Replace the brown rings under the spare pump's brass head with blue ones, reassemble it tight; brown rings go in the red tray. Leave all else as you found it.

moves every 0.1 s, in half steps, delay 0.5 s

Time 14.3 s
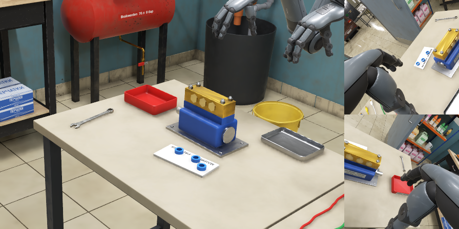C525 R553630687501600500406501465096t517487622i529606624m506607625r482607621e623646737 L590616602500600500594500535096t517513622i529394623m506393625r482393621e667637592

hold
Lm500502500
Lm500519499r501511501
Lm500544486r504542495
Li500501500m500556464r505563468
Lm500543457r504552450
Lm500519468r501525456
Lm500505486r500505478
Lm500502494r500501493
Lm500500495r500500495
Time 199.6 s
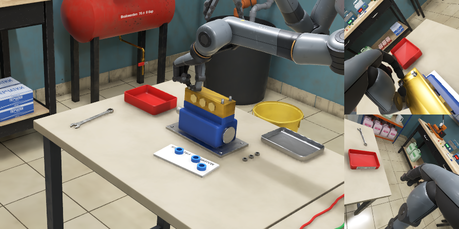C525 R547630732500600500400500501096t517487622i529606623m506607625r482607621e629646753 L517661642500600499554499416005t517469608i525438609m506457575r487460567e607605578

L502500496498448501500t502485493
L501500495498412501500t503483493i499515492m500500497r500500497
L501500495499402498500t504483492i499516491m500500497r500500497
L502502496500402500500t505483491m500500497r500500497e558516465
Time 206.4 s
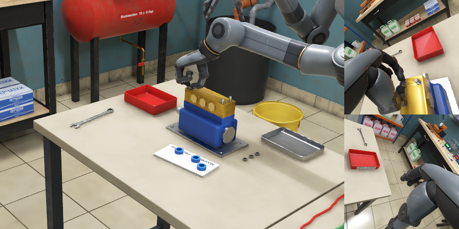C525 R546630732501600500400501501096t517487622i529606623m506607625r482607621e629646753 L517661642501600500591499459000t515466607i525443609m506456568r487460559e612614580

Lt501505500i501494500m500500501r500500501
Lt501503500i500494500m500500503r500500503
Lt502501500m500500505r500500505
Li500499500
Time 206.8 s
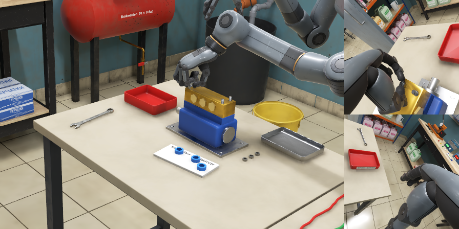C525 R546630732501600500400501501096t517487622i529606623m506607625r482607621e629646753 L517661642500600500598500522001t515467607i525442609m506456569r487460560e612624589

Lm500500503r500500503
L498500501500522500500r500500502
L498500501500564500500
L497500499500592500500
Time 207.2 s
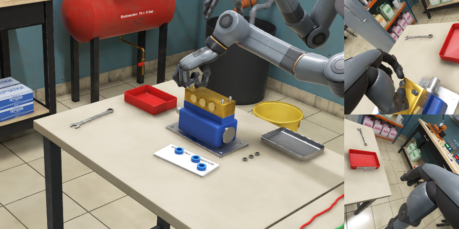C525 R546630732501600500400501501096t517487622i529606623m506607625r482607621e629646753 L518661642500600500597500523008t516471607i525437609m506457570r487460561e612624589

L497498499501600502500
L497498502503600501500
L497498502502600499500
L497498502502598499500t500496501i499505500
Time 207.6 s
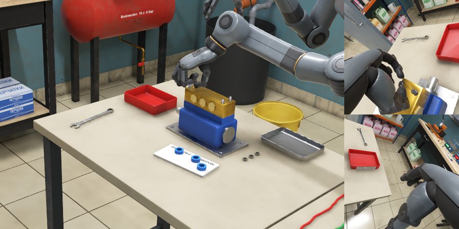C525 R546630732501600500400501501096t517487622i529606623m506607625r482607621e629646753 L517661642501600500600499510008t517471607i525436609m506457574r487460566e612624588

L499498503503598501500
L499498503503600501500i499505500
L499496503502604499500t500497500i499505500
L500496504502584499500t501500498i500503498
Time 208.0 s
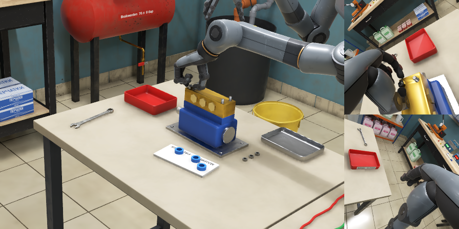C525 R547630732500600500400500501096t517487622i529606623m506607625r482607621e629646753 L517661642501600499580499440008t517471607i525436609m506457574r487460567e611612579

L502498503502544499500t501493495i499510494m500500498r500500498
L502500499500494500500t503486492i499514490m500500497r500500497
L502500496499442498500t502485492i499514491
L501500495499410498500t502487495i499511494m500500497r500500497
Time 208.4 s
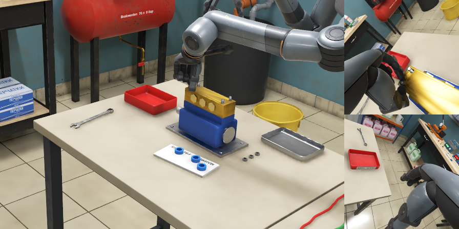C525 R547630732500600500400500501096t517487622i529606623m506607625r482607621e629646753 L516661643500600499520499402003t517468608i525440610m506457574r487460567e601605582

L501500495500402500500t502488495m500500497r500500497
L502500496500404500500t503485493i499514492m500500497
L503500498500404500500t504484492i499516491m500500497r500500497
L503500498500402500500t505482490i499517489m500500497e541542499
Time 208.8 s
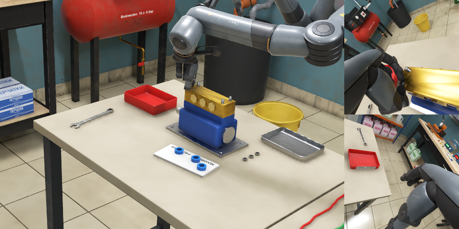C525 R546630732501600500400501501096t517487622i529606623m506607625r482607621e629646753 L516661643500600500501500400001t517467607i525442608m506457572r487460564e594604588

L504500500501400502500t505482490m500500497r500499497
L504500500501398502500t503488494i499511493m500500499r500500499
L505500501500398500500t501497499i500503499m500500501r500500501
L504500502500410500500t500501500i500499500m500500502
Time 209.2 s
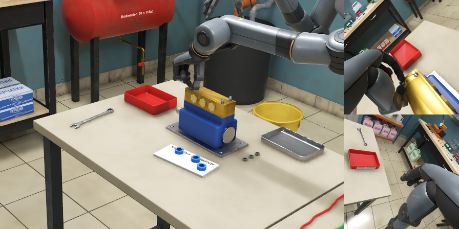C525 R546630732501600500400501501096t517487622i529606623m506607625r482607621e629646753 L516661642501600499566499425001t516467607i525442609m506456569r487460561e606605578

L504500502498448501500t500502500i500498500
L501500502498494501500t500503500i500497500
L498502501500546500500t500503500i500497500
L497502499502584499500t501504500i501495500m500500502r500500502e511452449
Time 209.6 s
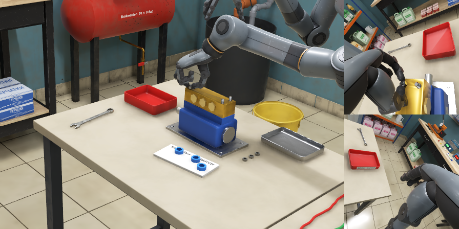C525 R546630732501600500400501501096t517487622i529606623m506607625r482607621e629646753 L517661642501600500599499489001t516467608i525442609m506456566r487459559e612616581

L497500499503600501500t501502500m500500504r500500504
L498498501503602501500t501501500m500500505r500500505
L498496504501600502500t501500500m500500505r500500504
L497498502500598500500t501497500i500504500r500500503
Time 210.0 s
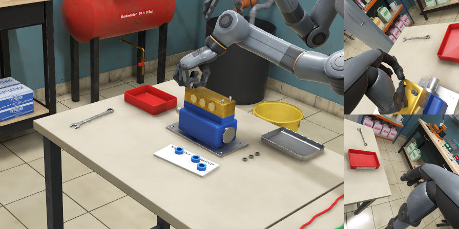C525 R546630732501600500400501501096t517487622i529606623m506607625r482607621e629646753 L517661642500600500599500514004t515469608i525440609m506456568r487459560e611622588

L497498502502596499500t501495500i500505500
L498496504503596501500i499505500
L500496504503598501500i499505500
L501496506502596499500i500501500
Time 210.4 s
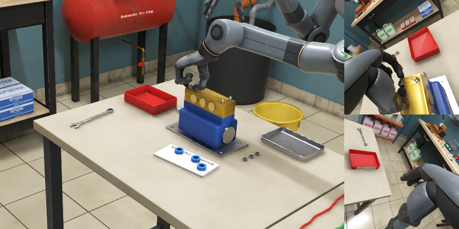C525 R547630732500600500400500501096t517487622i529606623m506607625r482607621e630646753 L517661642501600499583499445009t516471608i526436609m506457572r487460564e611611578

L500496504502562499500t500500499i500504498
L501498502502518499500t501492495i499510493m500500498r500500498
L502500499499462498500t502486492i499515490m500500497r500500497
L501502495497418499500t501490495i499509495
